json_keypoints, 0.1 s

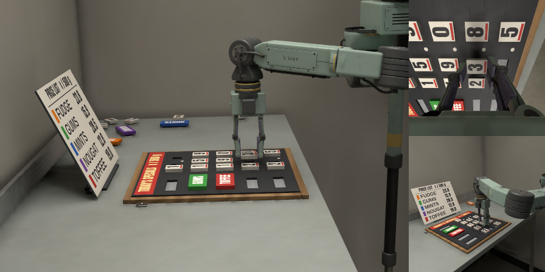R 577 179 49, 0 0 -100, -100 6 0, 41. Base. Camera 742 1831 485, -3 -97 -23, -100 4 -4
{"arm": {"points": [576.6, 179.3, 168.7, 606.9, 177.4, 48.7, 546.2, 181.1, 48.7]}, "base": [0.0, 0.0, 0.000]}

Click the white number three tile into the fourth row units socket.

{"arm": {"points": [577.0, 179.9, 167.8, 602.9, 178.4, 47.8, 551.0, 181.5, 47.8]}, "base": [-0.1, 0.1, 0.000]}
